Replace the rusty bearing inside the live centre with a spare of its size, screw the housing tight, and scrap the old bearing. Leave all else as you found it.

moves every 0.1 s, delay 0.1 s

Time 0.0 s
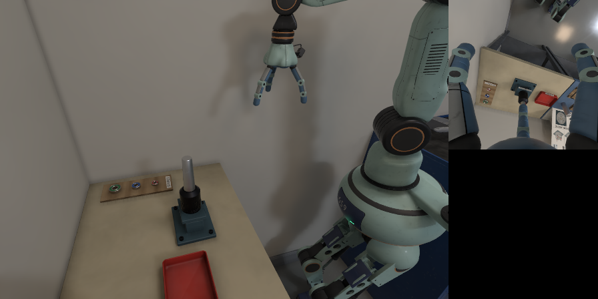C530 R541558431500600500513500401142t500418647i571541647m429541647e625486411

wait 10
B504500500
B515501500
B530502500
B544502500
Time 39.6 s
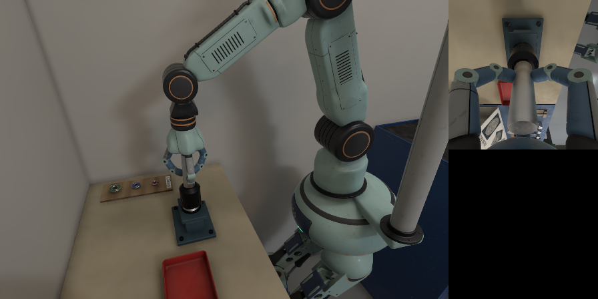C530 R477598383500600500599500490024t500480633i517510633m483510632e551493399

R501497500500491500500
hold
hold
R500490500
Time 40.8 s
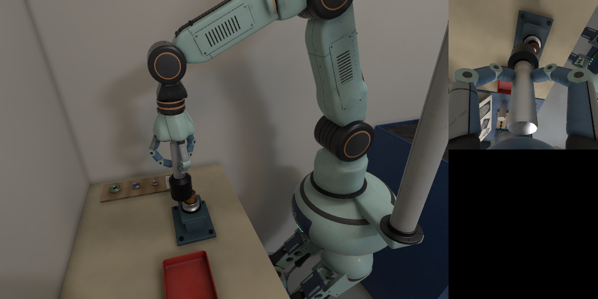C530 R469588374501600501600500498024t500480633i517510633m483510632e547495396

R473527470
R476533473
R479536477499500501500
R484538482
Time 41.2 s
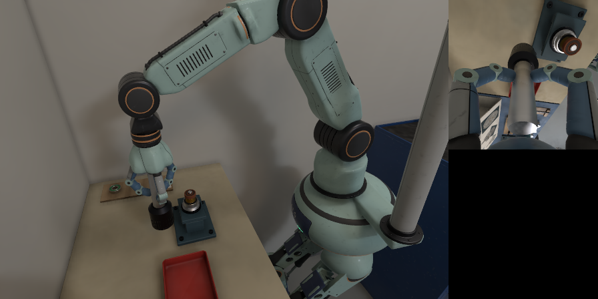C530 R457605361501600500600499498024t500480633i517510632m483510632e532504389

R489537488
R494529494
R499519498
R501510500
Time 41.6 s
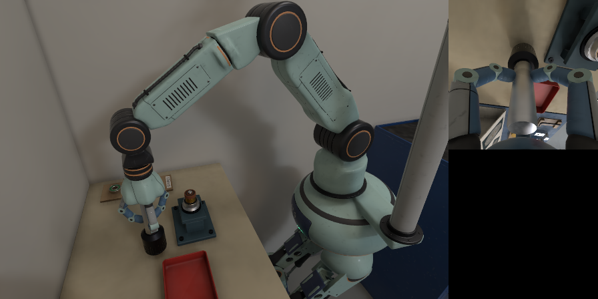C530 R455616359500600500600500498024t500480633i517510632m483510632e525511386

R501505501
R500501501
R500501501
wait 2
R500503501t500506496i491495495m508495495
R500502501t500500501i499500500m501500500
Rt500498500i502501500m498501500
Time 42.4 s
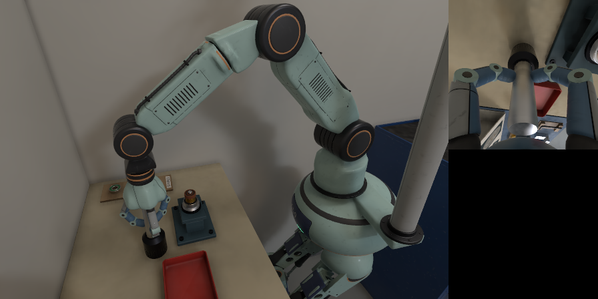C530 R455618359500600500600500498025t500479632i517511632m482510632e525511386

R500499500t500496500i504502500m497502500
R500495500t500490500i509505500m491505500
R500487500t500490500i509505500m491506500
R500474500t500494500i506503500m494504500
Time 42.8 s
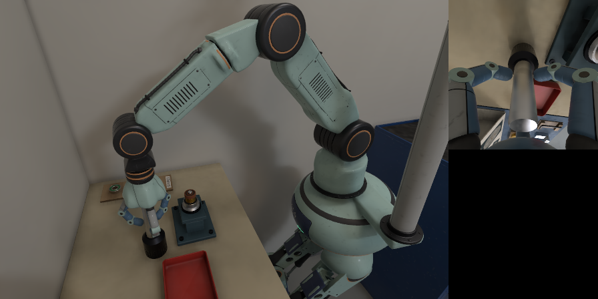C530 R455615359500600500600500498042t500470633i524515633m475514633e526510386

R500464500m498501500
R501466501500502500500
R503473504500505500500
R512483513500514499500
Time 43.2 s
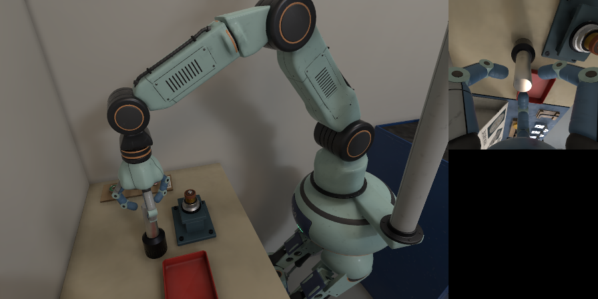C530 R456601360499600500600501494047t500468633i527516633m473516633e531506388

R521491523500523499500
R529497531500531500500
R533502536500536500500
R534507537500536499500
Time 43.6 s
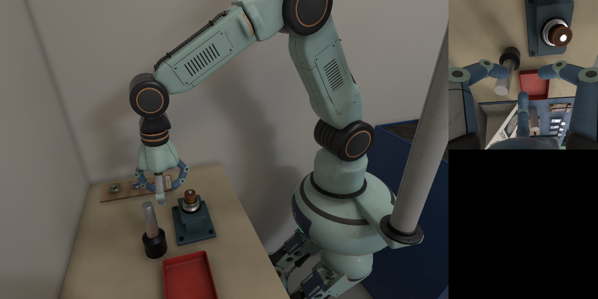C530 R467600372499600499588500452047t500468633i527516633m473516633e541498394

R530510533501533499500
R521511523501525499500
R512510513501515500500
R504506505500507500500
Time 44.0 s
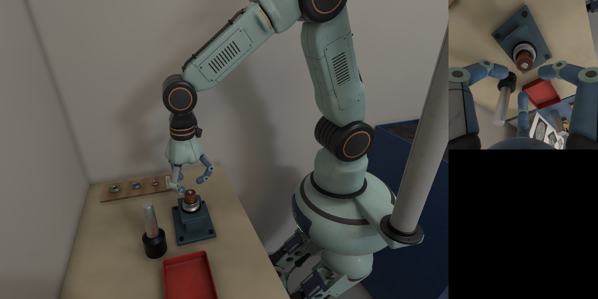C530 R477604382499600500564500423047t500468633i527516633m473516633e548494398

R501502501
hold
hold
R500505500
R500510500
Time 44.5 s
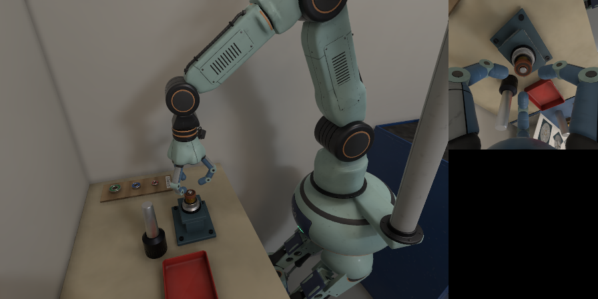C530 R477605382500600500563500422047t500468633i527516633m473516633e547494398

R500516500
R500519500
R500516500
R500510500
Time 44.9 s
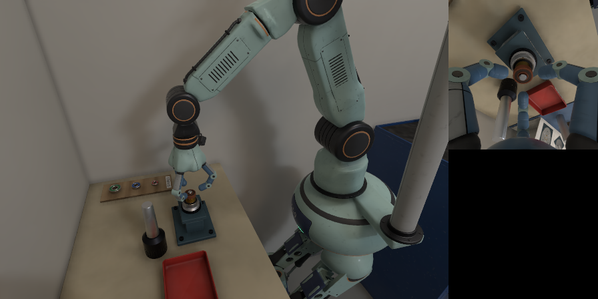C530 R478612382500600500563500422047t500468633i527516633m473516633e543496397

R500505500
R500502500
hold
hold
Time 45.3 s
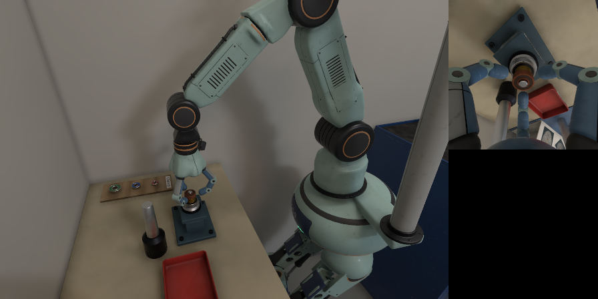C530 R477614382500600500563500422047t500468633i527516633m473516633e543497397

Rt500504500i496497500m504498500
hold
Ri496497500m504498500
Rt500506500i496498500m504498500
Ri496498500m504498500
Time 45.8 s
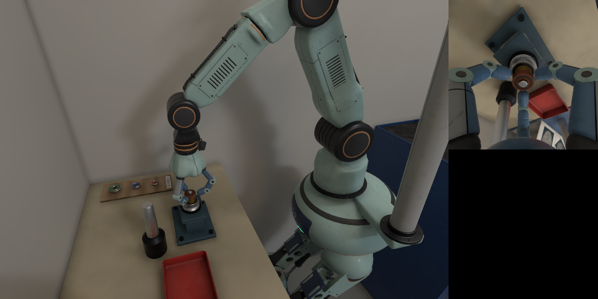C530 R477614382500600500563500422036t500473633i522513633m477513633e543497397

Ri496498500m504498500
Rt500503500i496498500m504497500
Rt500503500i496497500m504497500
Rt500499500i499500500m501500500
Rt500501498i496498497m504498497
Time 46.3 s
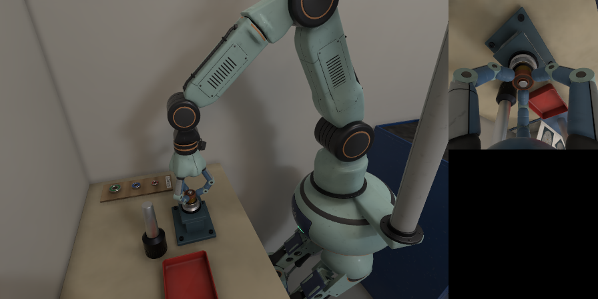C530 R477614382500600500563500422028t500478633i519511633m481511633e543497397

Rt500504497i493496495m508496495
Rt500506496i491495494m509495494
R500498500t500505497
R500493500
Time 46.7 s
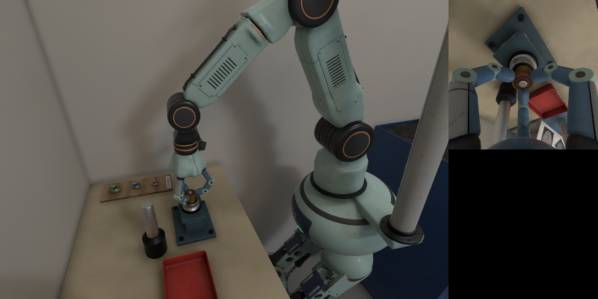C530 R477614382500600500563500422026t500478631i518510632m482511632e543497397

R499489501500501500500t500504498
R498487501500503500500
R490490505500509500500
R479497510500517500500
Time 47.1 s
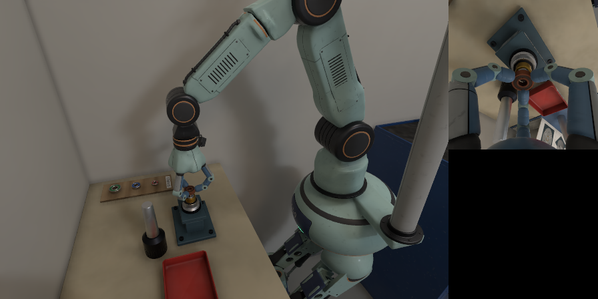C530 R477609383499600500560500420026t500478631i518510632m482511632e544496398

R469506515500524499500
R462514518500530499500
R460521519501533500500
R461525519501534501500
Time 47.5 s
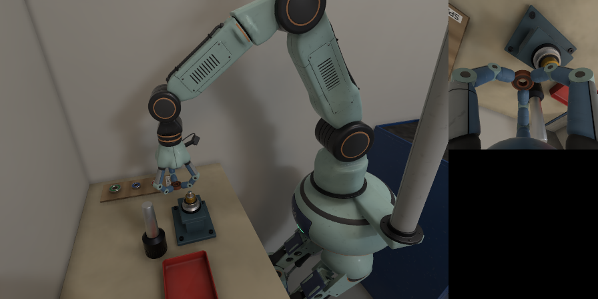C530 R463613390501600500525499403026t500478632i518510632m482511632e531503399

R464529517500534501500
R468533516500534501500
R473537513500533501500
R480538509501531501500
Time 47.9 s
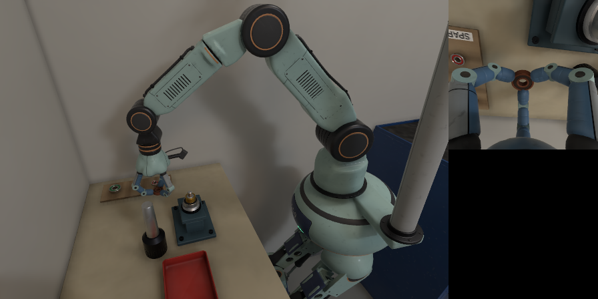C530 R448626397501600500475500403026t500478632i518510632m482511632e517516401

R488533506501524501500
R496525503500514501500
R499516501500506501500
R501511500
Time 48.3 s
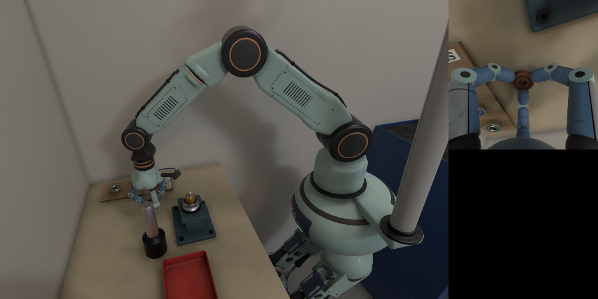C530 R443639399500600500447500415026t500478632i518510632m482511632e511523402

R500507499
hold
hold
R500502500
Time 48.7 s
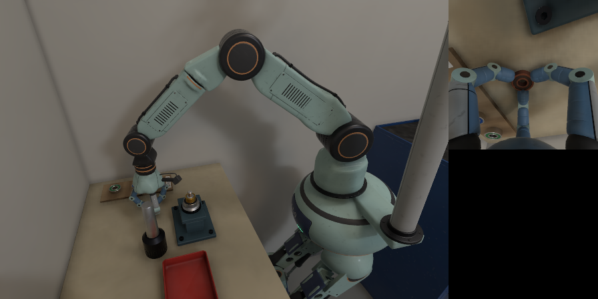C530 R443641399500600500447500415026t500478631i518509631m482510631e510524401

R500503500
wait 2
Rt500502499i496498498m504497498
R500501500t500501500i499500500m501500500
Rt500498500i502501500m498501500
R500500500t500496500i503502500m497502500
R500495500t500491501i508505500m493504500
R499488501500501500500i509506501m492505501
R493479509500505500500t500496501i505504501m495503501
